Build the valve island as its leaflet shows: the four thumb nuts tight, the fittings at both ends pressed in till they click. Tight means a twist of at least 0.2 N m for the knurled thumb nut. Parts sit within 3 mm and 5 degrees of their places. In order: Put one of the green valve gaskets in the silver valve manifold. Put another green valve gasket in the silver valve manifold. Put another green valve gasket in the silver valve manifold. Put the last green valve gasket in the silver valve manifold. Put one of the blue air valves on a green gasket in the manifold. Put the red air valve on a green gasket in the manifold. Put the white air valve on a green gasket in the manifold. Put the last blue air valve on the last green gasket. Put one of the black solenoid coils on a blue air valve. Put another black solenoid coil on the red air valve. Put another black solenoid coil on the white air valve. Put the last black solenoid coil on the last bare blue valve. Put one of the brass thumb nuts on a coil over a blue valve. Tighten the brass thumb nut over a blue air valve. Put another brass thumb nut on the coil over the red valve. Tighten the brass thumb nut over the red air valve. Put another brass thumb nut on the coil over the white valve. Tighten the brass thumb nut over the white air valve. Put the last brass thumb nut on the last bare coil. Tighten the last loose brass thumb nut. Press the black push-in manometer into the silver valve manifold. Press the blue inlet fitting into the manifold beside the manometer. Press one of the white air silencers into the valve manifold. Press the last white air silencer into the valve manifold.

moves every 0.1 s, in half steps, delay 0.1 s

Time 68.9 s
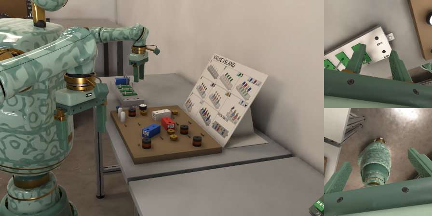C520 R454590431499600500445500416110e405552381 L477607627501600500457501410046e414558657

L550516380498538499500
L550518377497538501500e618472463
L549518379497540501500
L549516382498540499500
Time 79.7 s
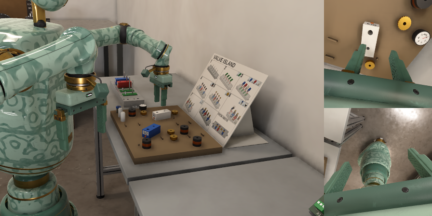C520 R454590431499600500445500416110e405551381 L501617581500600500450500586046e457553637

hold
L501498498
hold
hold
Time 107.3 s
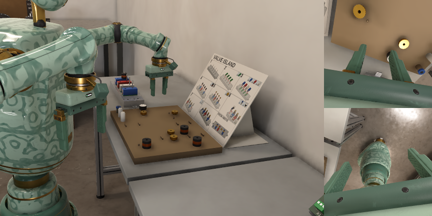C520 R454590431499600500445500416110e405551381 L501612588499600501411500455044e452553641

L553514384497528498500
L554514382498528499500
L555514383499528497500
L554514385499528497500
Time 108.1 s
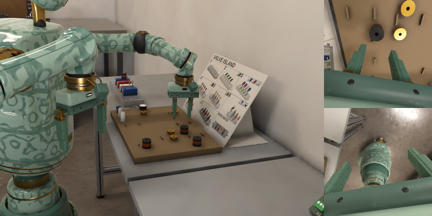C520 R454590431499600500445500416110e405551381 L522617543499600499400499491044e480558601

L510500481499504497500
hold
hold
L500500500
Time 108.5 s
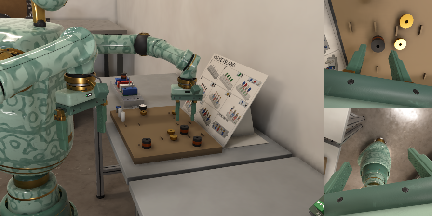C520 R454590431499600500445500416110e405551381 L524618540500600499400500493044e480558598

L500502500
L498510499
L498522499
L500536500
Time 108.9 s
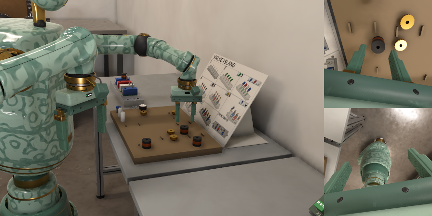C520 R454590431499600500445500416110e405551381 L524619540500600499400500493044e480559598

L500542500
L499534502
L500520500
hold
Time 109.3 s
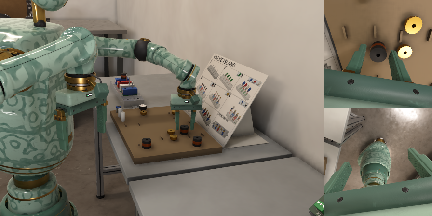C520 R454590431499600500445500416110e405551381 L524628540500600499400500493044e480564598

L498502499
L497500501500500500460
L499498502500500500460
L500498500500500500470
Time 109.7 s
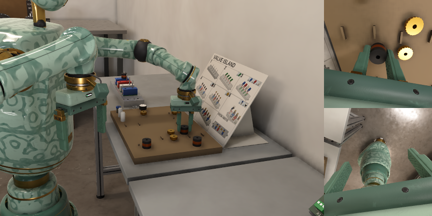C520 R454590431499600500445500416110e405551381 L524628540500600499400500493030e480564598

L500498500
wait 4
L500484500
L499464502
L492442512500498500500
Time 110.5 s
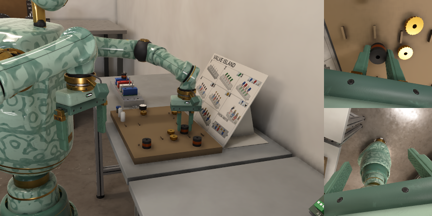C520 R454590431499600500445500416110e405551381 L524626540500600499400500493030e480562598

L484432528500494500500
L469446561500484500500
L454468595500474500500
L446480611501470503500
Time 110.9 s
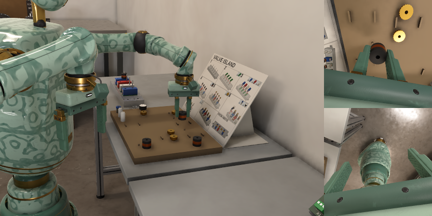C520 R454590430499600501445500416110e405551381 L519614550502600499401502484030e475555613

L444484614501470503500
L441486615501470503500
L441486615501468503500
L443486616501468503500
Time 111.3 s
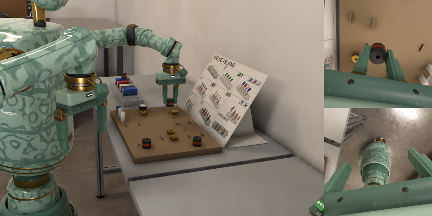C520 R454590431499600501445500416110e405551381 L507610574502600499407501462030e459552635

L443486616501470503500
L443484616502470501500
L443484616502470501500
L441486615501470503500
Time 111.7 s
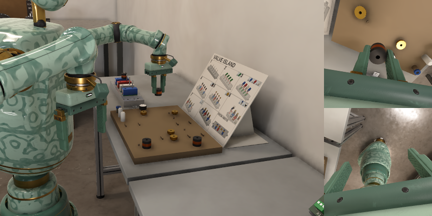C520 R454590431499600501445500416110e405551381 L496608596502600499417501444030e443553647

L443486616501468503500
L443486616502468501500
L443488616502470501500
L443492616502470501500
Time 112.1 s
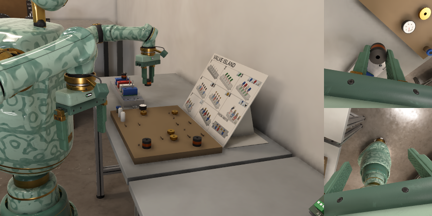C520 R454590431499600501445500416110e405551381 L482604624502600499434500425030e414558657

L443494616502470501500e416524504
L443496616501468503500e423524500
L443498616502468501500e435522498
L443498616502470501500e443516496
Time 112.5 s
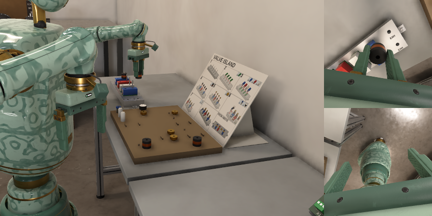C520 R454590431499600501445500416110e405552381 L470603650502600499453500412030e397563657

L443500616502470501500e454514494
L445502610502472501500e464510496
L451504597502474501500e477512492
L466510566502482501500
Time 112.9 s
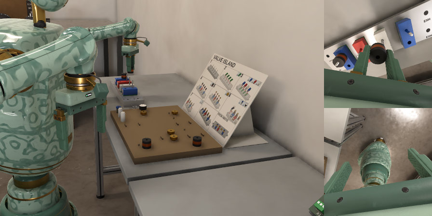C520 R454590431499600500445500416110e405552381 L459603671501600499471499404030e390565656

L481518536502490501500
L493512514502494501500
hold
hold
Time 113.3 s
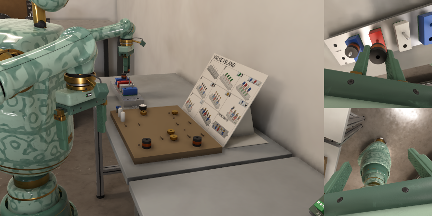C520 R454590431499600500445500416110e405552381 L454606680501600499481500402030e388566655

hold
L500504500
L500508500
L500510500
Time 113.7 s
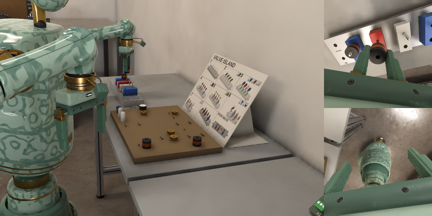C520 R454590431499600500445500416110e405552381 L454607680501600500481500402030e388566655

L500512500
hold
hold
hold
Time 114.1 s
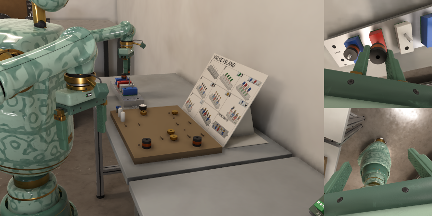C520 R454590431499600500445500416110e405552381 L454609680501600500481500402030e388567655

hold
L498510499
L498522499
L500532500e499514497
L500538500e499518497
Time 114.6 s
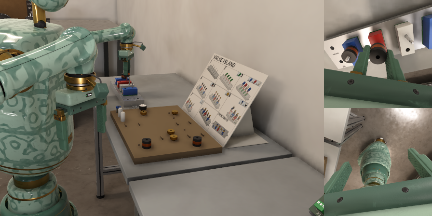C520 R454590431499600500445500416110e405552381 L454612680501600499481500402030e387567655

L499530502
L497518501
L498508499
hold
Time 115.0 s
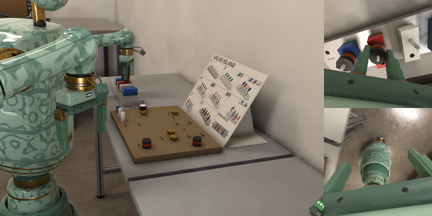C520 R454590431499600500445500416110e405551381 L454618680501600500481500402030e387570654

hold
L500500500502500501512
hold
L500500500500500500500
hold
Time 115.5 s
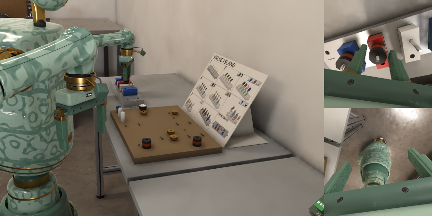C520 R454590431499600500445500416110e405551381 L454618680500600500481500402042e387570654

L498496499
L498482499
L499466497
L504450483500504500500
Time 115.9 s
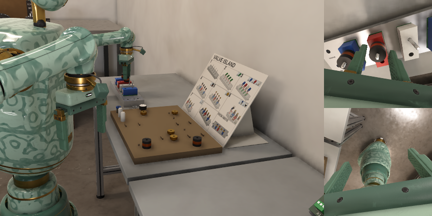C520 R454590431499600500445500416110e405551381 L454614680501600500481500402042e387569655

L508442462500510500503
L515460426500520500500e502492501
L520484393499528502500e506498502
L523496378499532502500e509492504
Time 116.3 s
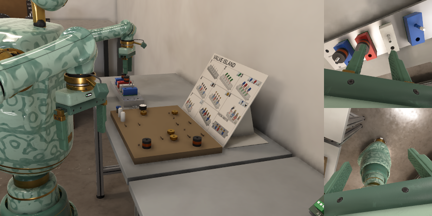C520 R454590431499600500445500416110e405551381 L457606668501600500470501405045e387566655

L523500374499534502500e523490505
L524502372497534501500e533490508
L525502371497534501500e547486509
L524504372497534501500e562482507
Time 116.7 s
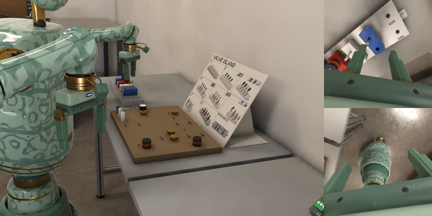C520 R454590431499600500445500416110e405551381 L463606638500600501444501417045e395564657

L524506372498534499500e575478506
L524508372498534499500
L524510372497532501500
L524510372497532501500
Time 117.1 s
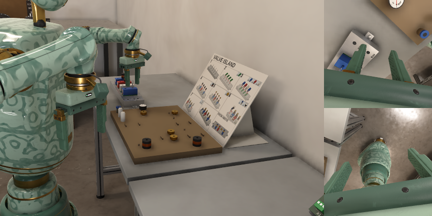C520 R454590431499600500445500416110e405551381 L469608610500600501426501433045e415558657

L525510371497534501500
L525512371497534501500e635468452
L524512372498534499500
L524510372497534498500
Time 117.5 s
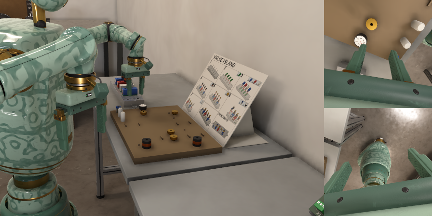C520 R454590431499600500445500416110e405552381 L475611582500600501411501454045e444551646

L524512372496534499500
L523512374497534501500
L524512372498532499500
L525512371497532498500
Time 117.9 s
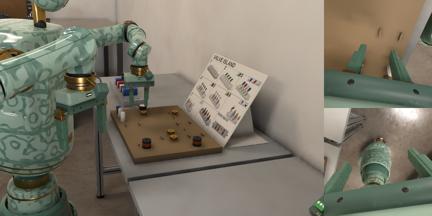C520 R454590431499600500445500416110e405552381 L480613554500600500403500478045e468549624

L524512372497534498500
L524512372498534499500
L523512374498534499500
L522512380498532499500
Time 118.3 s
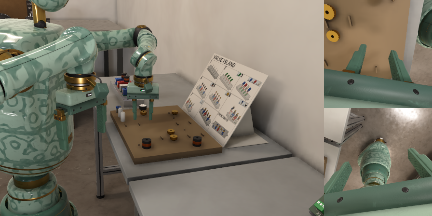C520 R454590431499600500445500416110e405552381 L486616526499600500400499503045e481552598

L520510393497528498500
L516506422497520498500
L510504452497512498500
L505502477
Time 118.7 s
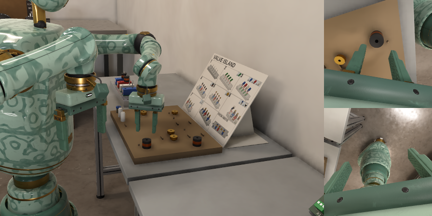C520 R454590431499600500445500416110e405552381 L489618509500600500402500519045e483555581

hold
hold
hold
L500510500
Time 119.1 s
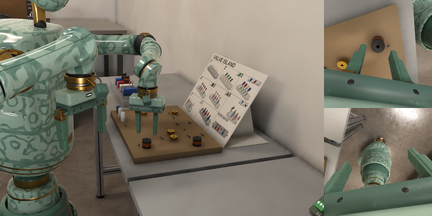C520 R454590431499600500445500416110e405552381 L490618508500600499402500519045e483556580

L500524500
L500536500
L500542500
L500534500
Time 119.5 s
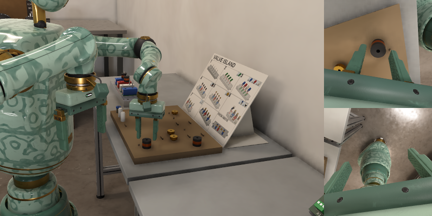C520 R454590431499600500445500416110e405552381 L490625508500600499402500519045e483561580

L499522502
hold
hold
hold
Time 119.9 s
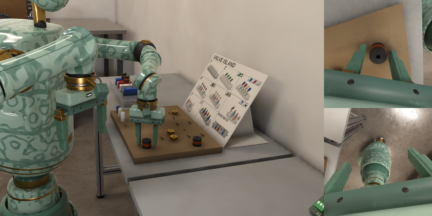C520 R454590431499600500445500416110e405552381 L490628508500600499402500519045e483563580

L500500500500500500460
L500500500500500500460
L498500499500500500464
hold
L500498500
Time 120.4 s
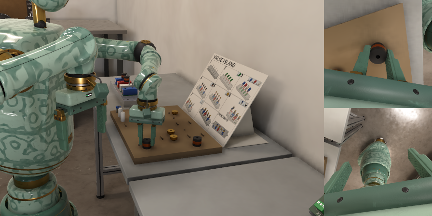C520 R454590431499600500445500416110e405552381 L490628508500600499402500519030e483563580

hold
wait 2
L499484502
L498464503
L496442514500498500500
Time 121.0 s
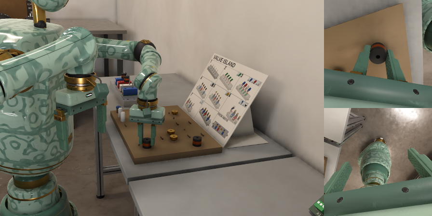C520 R454590431499600500445500416110e405552381 L490626508500600499402500519030e483560580

L493430532503492499500
L485448569502480501500
L479472604500470500500e483474602
L478484624500464500500
